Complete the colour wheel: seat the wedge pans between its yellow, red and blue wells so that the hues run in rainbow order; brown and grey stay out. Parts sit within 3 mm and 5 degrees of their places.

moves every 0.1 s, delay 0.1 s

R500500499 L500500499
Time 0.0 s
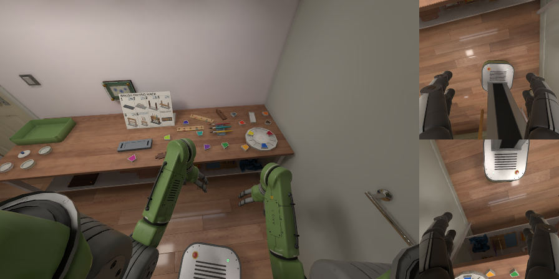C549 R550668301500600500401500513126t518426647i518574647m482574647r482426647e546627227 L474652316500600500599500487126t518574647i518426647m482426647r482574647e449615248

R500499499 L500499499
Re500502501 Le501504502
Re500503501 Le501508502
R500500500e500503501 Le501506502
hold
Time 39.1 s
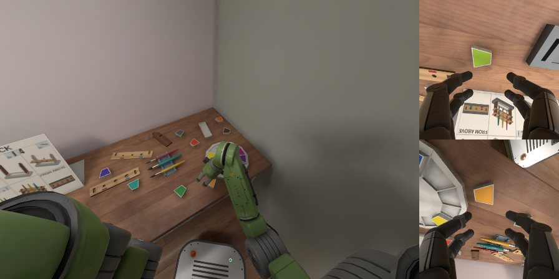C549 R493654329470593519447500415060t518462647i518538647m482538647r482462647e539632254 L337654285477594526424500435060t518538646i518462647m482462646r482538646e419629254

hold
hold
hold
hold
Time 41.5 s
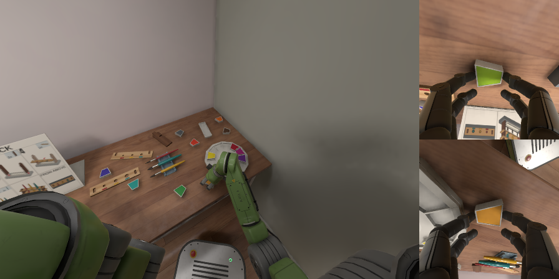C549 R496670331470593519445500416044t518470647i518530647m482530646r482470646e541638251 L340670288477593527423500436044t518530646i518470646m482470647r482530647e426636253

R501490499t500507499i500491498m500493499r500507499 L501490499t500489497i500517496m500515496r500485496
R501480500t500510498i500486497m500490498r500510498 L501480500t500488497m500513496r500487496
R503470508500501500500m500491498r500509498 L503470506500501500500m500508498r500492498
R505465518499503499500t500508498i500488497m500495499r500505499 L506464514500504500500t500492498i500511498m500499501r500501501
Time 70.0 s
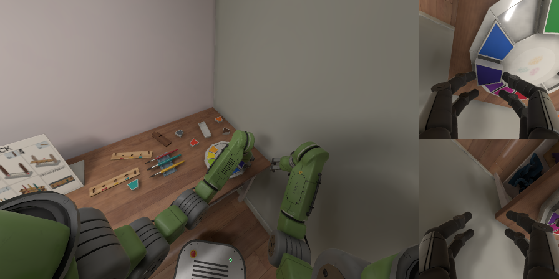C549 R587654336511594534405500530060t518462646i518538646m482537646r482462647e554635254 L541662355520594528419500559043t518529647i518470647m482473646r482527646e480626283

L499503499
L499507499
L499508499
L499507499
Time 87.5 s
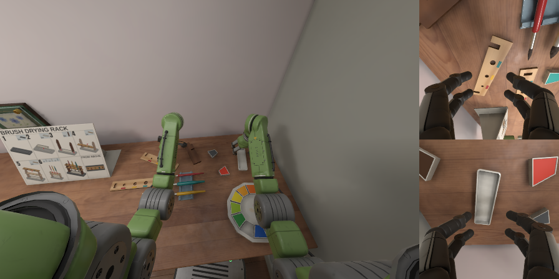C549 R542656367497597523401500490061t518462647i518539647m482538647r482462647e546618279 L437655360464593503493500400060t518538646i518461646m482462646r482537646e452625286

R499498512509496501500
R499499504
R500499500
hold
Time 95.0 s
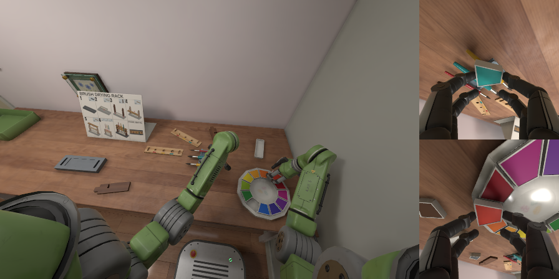C549 R579663334474593525430500429043t518471647i518530647m482528646r482472646e558627255 L497655348477593527424500435043t518529647i518470647m482473646r482526646e468624273

hold
Rm500499500r500501500
R499499499t500503499i500495499m500498500r500502500
hold
R498499499 L498499499
Ri500496499
Rm500501500r500499500
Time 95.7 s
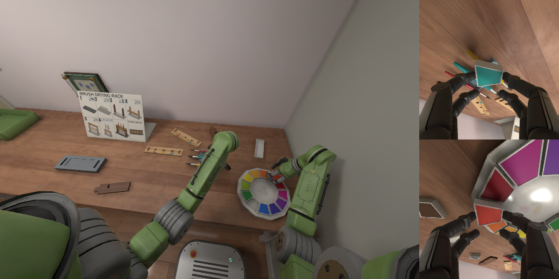C549 R578663334474593525430500429043t518471647i518530647m482527646r482473646e558627254 L497654348477593527424500435043t518529647i518470647m482473646r482526646e468624273

Ri500497499
Rt500502500i500497500
hold
Rt500503499i500495499m500499500r500501500
hold
Rt500503499i500496499
hold
Ri500495500
Rt500504500m500499500
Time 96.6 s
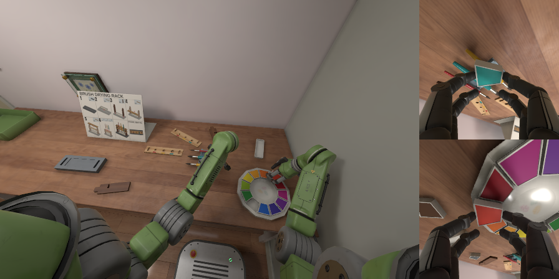C549 R578663334475593525430500429043t518471647i518530647m482527646r482474646e558627254 L497654348477593527424500435043t518529647i518470647m482473646r482526646e468624273

R498499500i500495499
R496499500
R495499500t500503499i500496499m500501500
R496500500t500502499i500497499r500499500
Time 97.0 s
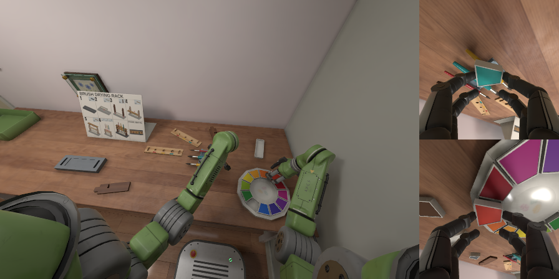C549 R577663335475593525430500429042t518471647i518530647m482526646r482474646e558627254 L497654348477593527424500435043t518529647i518470647m482473646r482526646e468624273

R497501500m500502500
R498502500
R499505500r500499500
R499507499t500503499i500496499m500499500r500501500
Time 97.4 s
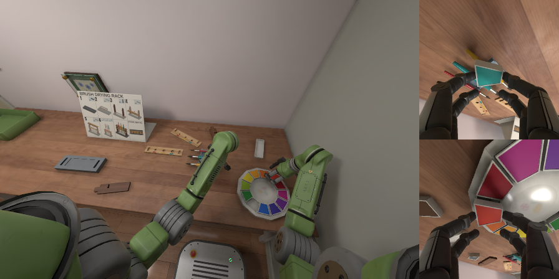C549 R576664335475593525430500429043t518471647i518530647m482528646r482473646e557628254 L497654348477593527424500435043t518529647i518470647m482473646r482526646e468624273

R499506499t500504499i500494499m500498500r500502500
R499506499t500505499m500497500r500503500
R499504499i500493499
Ri500494500r500501500
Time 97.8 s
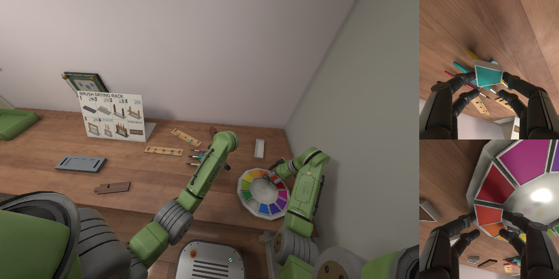C549 R576667335474593525430500429042t518471647i518530647m482526646r482475646e557629254 L497654348477593527424500435043t518529647i518470647m482473646r482526646e468624273

Rt500503500i500495499m500501500r500499500
R500500499i500496499r500498500
Rt500502500m500502500
Ri500497499m500502500r500498500
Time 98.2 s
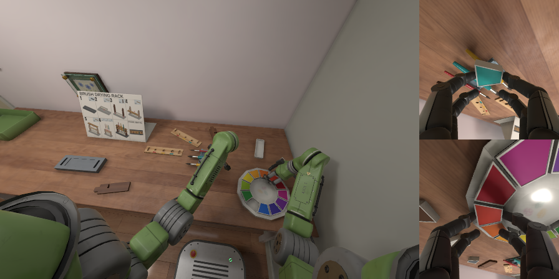C549 R576667335474593525430500429043t518471647i518530647m482526646r482474646e557629254 L497654348477593527424500435043t518529647i518470647m482473646r482526646e468624273

Rt500502499i500498499 L501500498
Rt500501500i500499500m500499500r500501500 L505500494499504499500
Rt500499500i500501500m500499500r500501500 L511499488498508499500
Rt500498500m500501500r500499500 L521499480497512498500
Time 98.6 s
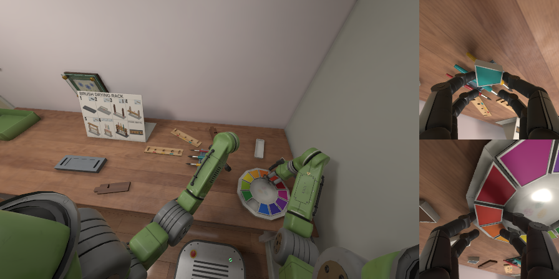C549 R577667335475593525430500429044t518471647i518531646m482527646r482473646e557629254 L498655346479594527421500438043t518529647i518470647m482473646r482526646e468624272

R499497499t500498500i500502500m500502500r500498500 L529500474496515497500
R499490500t500497500i500503500m500503500r500497500 L532500471495517498500
R500481501t500495500i500506500m500507500r500493500 L533499470495518498500
R504473508t500493499i500507500m500509500r500490500 L533500468495518497500
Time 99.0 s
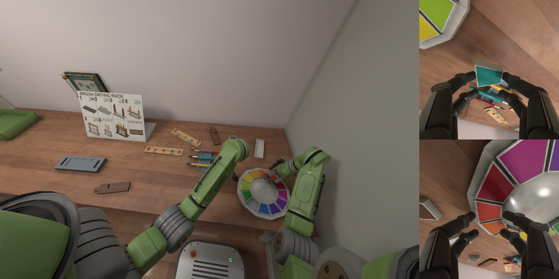C549 R576664335475593525430500429048t518468647i518533646m482529646r482471646e557629254 L512655335487596526409499458043t518529647i518470647m482473646r482526646e469624269

R508470515i500505500 L533501468495517498500
R508479516i500502500m500505500 L533501468495517498500
R507492513t500499500 L533500467495517498500
R503498507 L530500469495517499500
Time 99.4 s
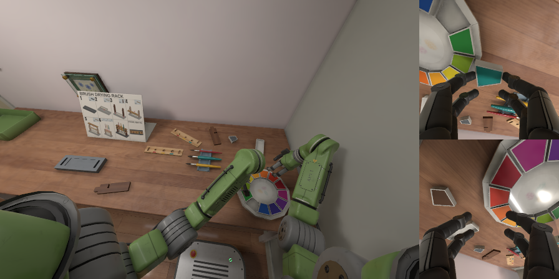C549 R579655340475593525430500429060t518462646i518538646m482536646r482463646e561623261 L525655323495598522402499481043t518529647i518470647m482473646r482526646e472624265

L526500472495517499500
L519500480496514499500
L511500487497513500500
L504500494498523500500
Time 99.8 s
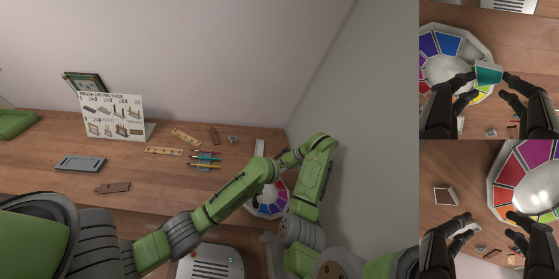C549 R580655342474593525430500429060t518462646i518538646m482537646r482462646e562623263 L537656310501599515400499507043t518529647i518470647m482473646r482526646e475623264

L500499498499536499500
Re500501500 L498499500499541499500e491495498
L498499500500542500500
L498499500500543500500
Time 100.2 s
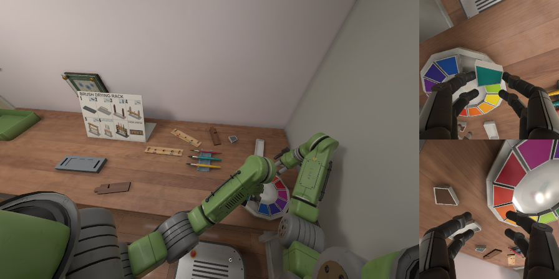C549 R580656342475593525430500429060t518462646i518538646m482537646r482462646e562624263 L538656309508599511418500557043t518529647i518470647m482473646r482526646e473622263

L498500499500543500500
L499499500500542500500
L499500500500542500500
L499499500500543499500
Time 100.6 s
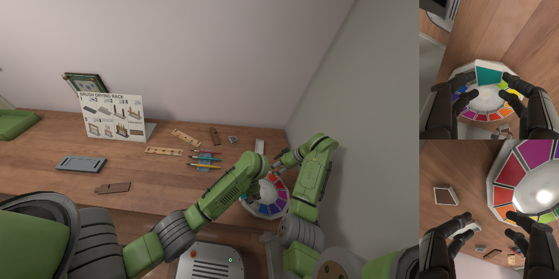C549 R580656342474593525430500429060t518462646i518538646m482537646r482462646e562624263 L538657309513599504470500595043t518529647i518470647m482473646r482526646e471620263

L499499499500543500500
L499499500500543500500
L500499500500540499500
L503499496500527498500
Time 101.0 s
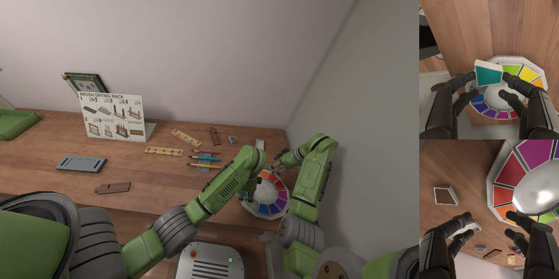C549 R580656342475593525430500429060t518462646i518538646m482537646r482462646e562624263 L538657309513599495534500594043t518529647i518470647m482473646r482526646e472616266

L507498492499513497500
L513498487497509494500
L517500483496510492500
L518503482495512492500
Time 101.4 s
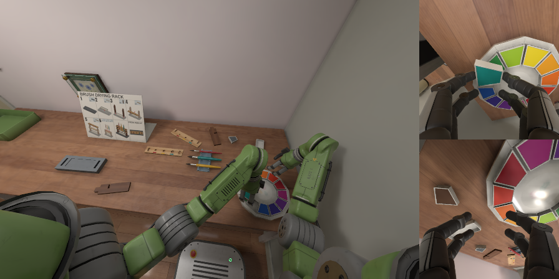C549 R580656342475593525430500429060t518462646i518538646m482537646r482462646e562624263 L543656305518598489555500583043t518529647i518470647m482473646r482526646e473615266

L516505483494512492500
L512509487494510493500
L507513492496508495500
L503512496498504497500
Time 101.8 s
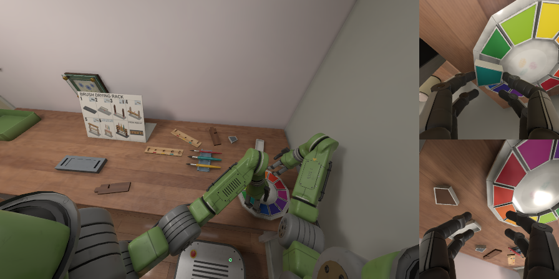C549 R580656342475593525430500429060t518462646i518538646m482537646r482462646e562624263 L550660298524594477568500573043t518529647i518470647m482473646r482526646e474617267

L500509498499501498500
hold
L498501499500500500500
L499500499
